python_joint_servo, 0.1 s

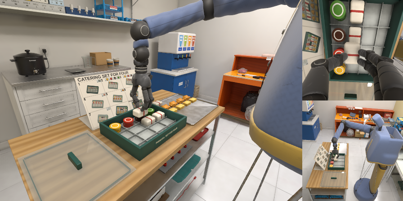R joints 91 29 -109 108 -72 -6 -15, 688 -87 143, 1 -1 -100, -100 -6 -1, 28, tips 0 -26 177, 15 25 179, -15 25 179. Torso joints 862. Base. Camera 132 407 471, 65 -66 -37, -71 -71 3
arm.servo_j([1.582, 0.500, -1.907, 1.879, -1.257, -0.103, -0.267])
arm.gripper.move(0.028)
arm.move_thumb(0.000, -0.026, 0.177)
arm.move_index(0.015, 0.025, 0.179)
arm.move_middle(-0.015, 0.025, 0.179)
torso.move(0.862)
base.move(0.000, 0.000, 0.000)

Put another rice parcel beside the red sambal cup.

arm.servo_j([1.566, 0.459, -1.902, 1.879, -1.255, -0.114, -0.226])
arm.gripper.move(0.013)
arm.move_thumb(0.000, -0.011, 0.172)
arm.move_index(0.015, 0.013, 0.175)
arm.move_middle(-0.015, 0.014, 0.175)
